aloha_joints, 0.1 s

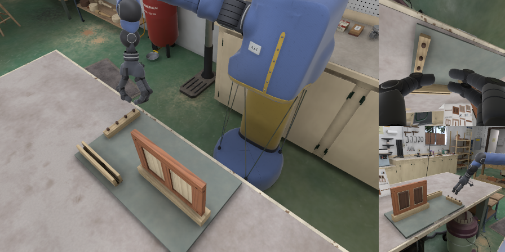R joints 126 68 -113 128 -65 4 48, 688 -322 154, 40 26 -88, -27 95 16, 26, tips 0 -26 159, 15 23 160, -15 23 160. Torso joints 641. Base. Camera 1107 356 890, -48 -42 -77, -63 77 -3
[2.199, 1.185, -1.976, 2.227, -1.133, 0.062, 0.832, 0.17, 0.000, -0.026, 0.159, 0.015, 0.023, 0.160, -0.015, 0.023, 0.160, 0.641, 0.000, 0.000, 0.000]

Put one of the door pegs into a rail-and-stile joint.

[2.216, 1.250, -2.011, 2.256, -1.120, 0.029, 0.893, 0.17, 0.000, -0.026, 0.158, 0.015, 0.023, 0.160, -0.015, 0.023, 0.160, 0.641, 0.000, 0.000, 0.000]
